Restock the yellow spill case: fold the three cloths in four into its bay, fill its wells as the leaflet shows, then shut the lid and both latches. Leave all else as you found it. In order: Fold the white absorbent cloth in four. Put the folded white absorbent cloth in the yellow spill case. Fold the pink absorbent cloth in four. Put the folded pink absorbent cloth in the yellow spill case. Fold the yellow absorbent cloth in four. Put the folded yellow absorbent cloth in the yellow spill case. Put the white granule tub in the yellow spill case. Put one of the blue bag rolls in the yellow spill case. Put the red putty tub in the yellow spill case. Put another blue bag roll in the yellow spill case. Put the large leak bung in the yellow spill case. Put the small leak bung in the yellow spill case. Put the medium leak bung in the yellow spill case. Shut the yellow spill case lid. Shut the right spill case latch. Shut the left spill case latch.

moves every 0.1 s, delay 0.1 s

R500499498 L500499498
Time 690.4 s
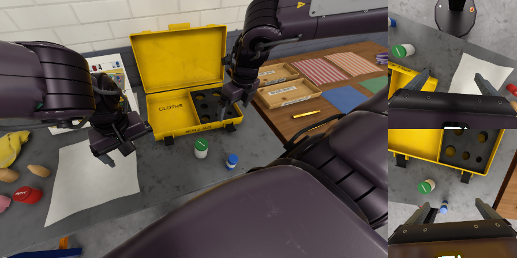C554 R535595338500600500584500555110e594503299 L457593296500600500416500445110e431480233 E467554

E510498
E534495
L499500499 E567490
E599485
E621481
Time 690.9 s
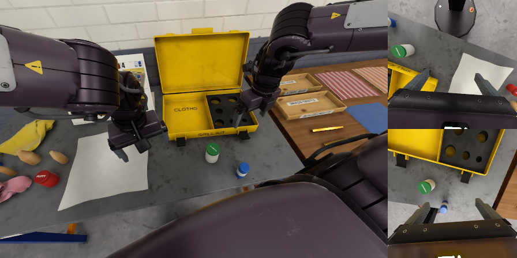C552 R559596326500600500594500534110e608504274 L474594304500600500406500466110e434481248 E481552

E629479
E621481
E598485
R499499499 E563490
hold
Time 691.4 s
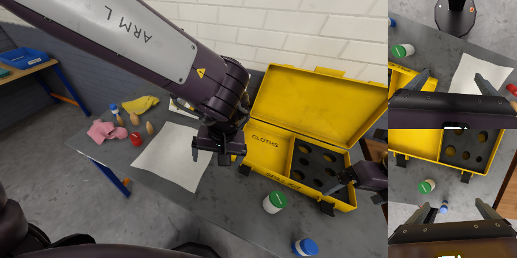C546 R605598274500600500597500475110e615506203 L521596304500600500403500525110e457483280 E515546

L499499499
hold
hold
hold
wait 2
B501505497
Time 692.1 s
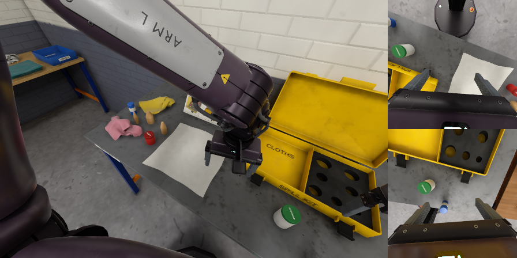C546 R607599269500600500596500470110e614506198 L524596303500600500404500530110e460483282 E517546

B504514492
B508526485
B511537479
B514546474
B517553470
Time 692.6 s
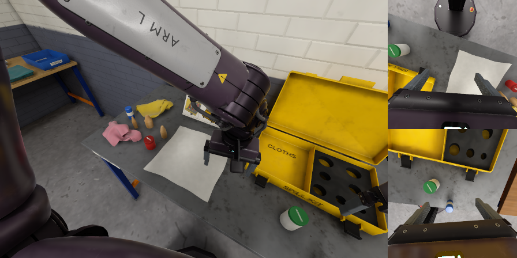C546 R606599270500600500596500470110e613506199 L523596303500600500404500529110e458483282 E517546

B519558467
B519560465
B519560465
B519558466
B517553469
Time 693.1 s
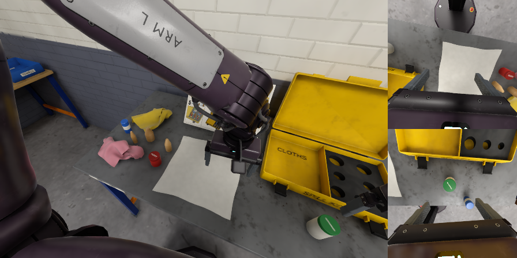C546 R607599269500600500596500470110e615506198 L525596303500600500404500530110e460483282 E517546

B515547473
B512539477
B509529483
B505517490
hold
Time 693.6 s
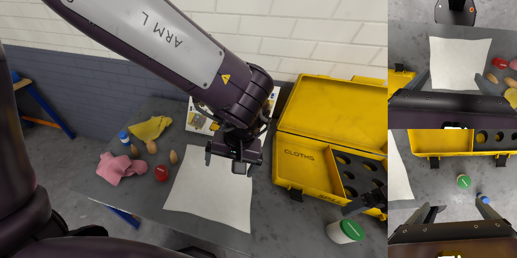C546 R607598269500600500596500470110e616506197 L525596302500600500404500530110e461483281 E517546

hold
hold
hold
hold
hold
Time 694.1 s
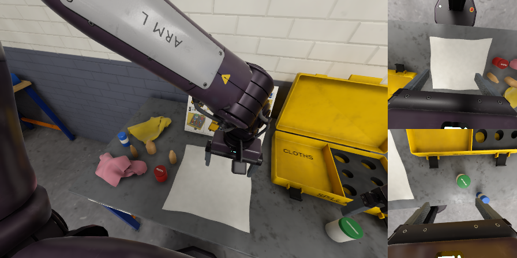C546 R606599269500600500596500470110e614506199 L524596303500600500404500530110e459483282 E517546

hold
hold
hold
L499499499
R498494499e500494503 L498494500e501496501
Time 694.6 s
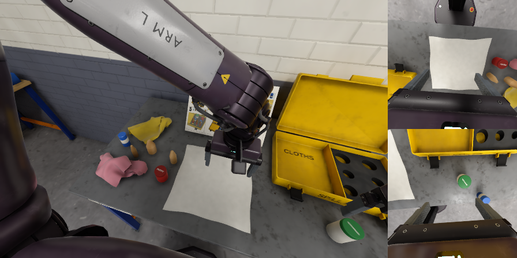C546 R607599269500600500596500470110e614506198 L524596303500600500404500530110e460483282 E517546

R498485500e500486503 L498486500e501487501
R498478500e500480502 L498479499e501481501
R498474498e499478501 L498475499e500479499
R499474498e499478501 L499475499e500479499
R499478499e500479502 L499478499e502480500
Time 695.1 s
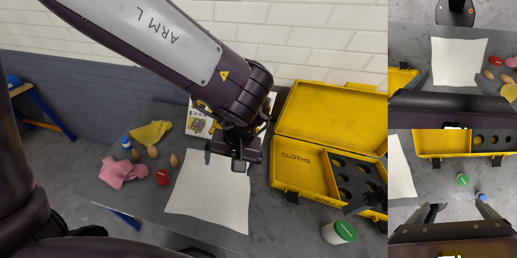C546 R607597269500600500596500471110e614505198 L524594303500600500404500530110e459483281 E517546

R499480499e501479503 L499480499e502481501
R499480499e501480503 L499481499e502481502
R499484499e502481503 L498484499e504482503
R498491499e502487504 L498491499e504488503
hold
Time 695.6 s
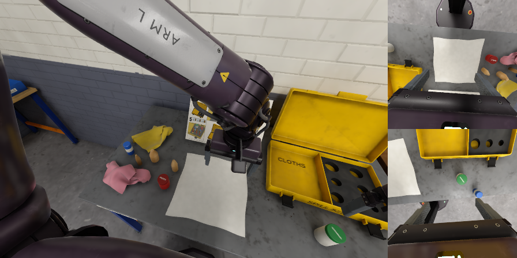C546 R607599269500600500596500470110e614506198 L524596303500600500404500530110e460483282 E517546

hold
hold
hold
hold
E488504
E465512
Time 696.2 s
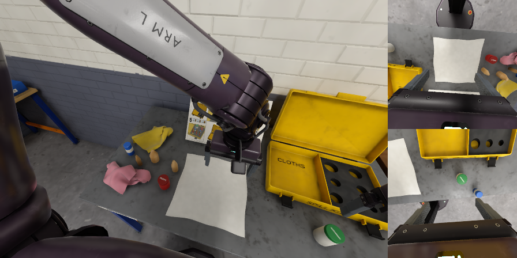C546 R606599270500600500596500471110e614506199 L523596303500600500404500529110e459483281 E517546

E441520
E433522
R499499499 E448517
hold
hold
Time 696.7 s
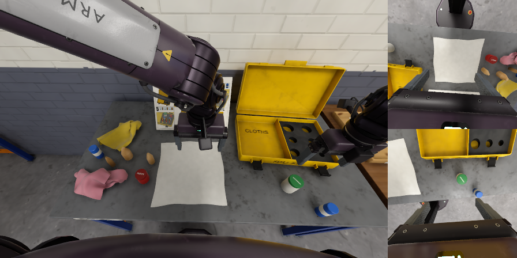C551 R590596300500600500600500499110e617504233 L501594308500600500400500501110e445481269 E501551

hold
hold
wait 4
L501501498500500499500
L504503496499500498500
L507505494499500496500
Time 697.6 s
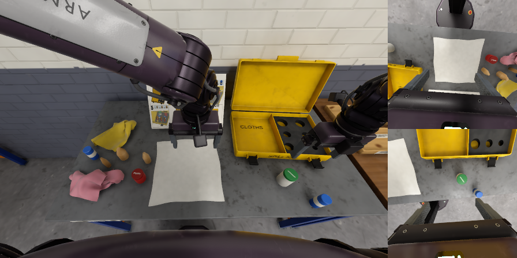C552 R589596301500600500600500500110e617504235 L501594308501600499400501500110e445481270 E500552

L510506493499499495500
L513507491498499494500
L517508489497499492500e493511517
L520509488497498491500e491514520
L522509486497497490500e491516521
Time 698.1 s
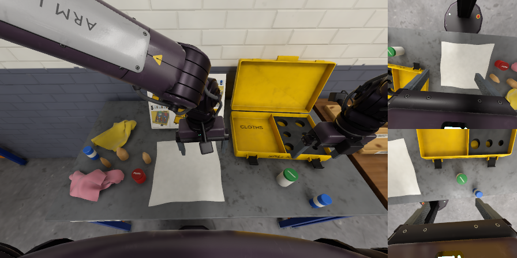C552 R589596301500600500600500500110e617504235 L509598304512599496401512498110e441486277 E500552

L525508484496497488500e490518521
L528506483495495486500e488521522
L529504482494494485500e487524522
L531501482493493484500e486527523
L532497483492491484500e486530523
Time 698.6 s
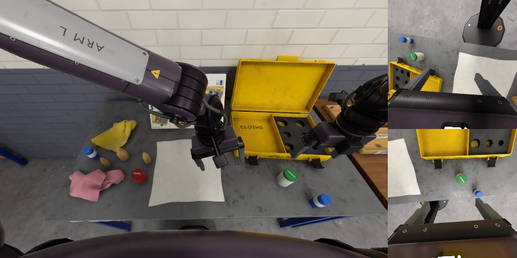C552 R589596301500600500600500500110e617504235 L525602295537592489407535487110e434498288 E500552

L532494484491489483500e485533522
L532490486490487482500e483536520
L530486489489485481500e482539518
L528483492488483481500e482541516
L525480498486482481500e482544513
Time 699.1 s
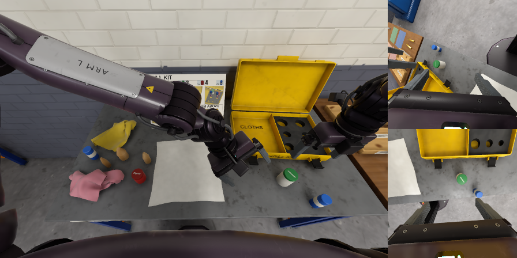C552 R589596301500600500600500500110e617504235 L543597288568572486430557457110e425518299 E500552

L521478504485480481500e480547510
L517476513486478481500e481547506
L516473525488475480500e483547503
L514469541494472479500e490549502
L508467556500470480500e494546499
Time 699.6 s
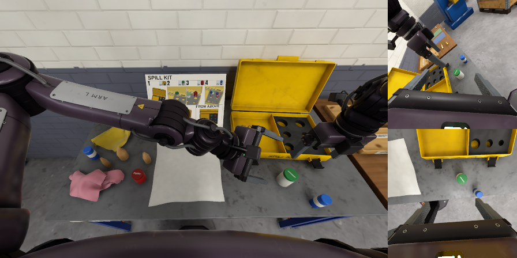C552 R589596301500600500600500500110e617503235 L554584297591540507480560422110e417543302 E500552

L499469565504468483500e498542498
L487474568503465486500e502542496
L476478564498464487500e503542494
L468479554490464483500e505543492
L463479542481467477500e506545489
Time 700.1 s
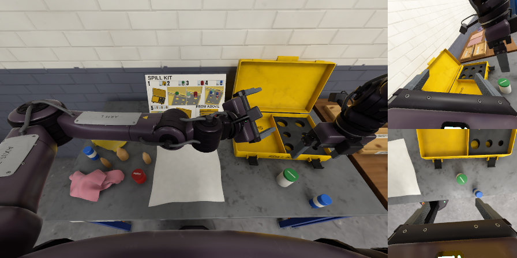C552 R589597301500600500600500500110e617504235 L549570332576515563547555431110e417567299 E500552

L461481531475471471500e507543486
L458485525473473467500e507543482
L453493523473473466500e508540480
L447503522473473467500
L444512519474473469500
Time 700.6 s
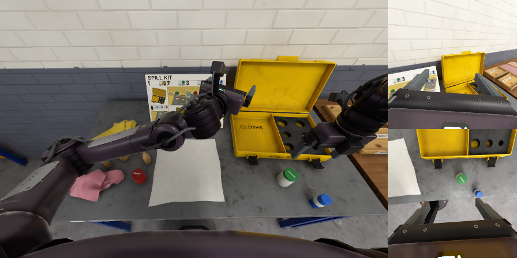C552 R589596301500600500600500500110e617504235 L525564349542521588591483461110e420590288 E500552

L441521515474472470500
L440527509474472472500
L442533503475472474500
L444537497476472476500
L447538492478473478500e503519473
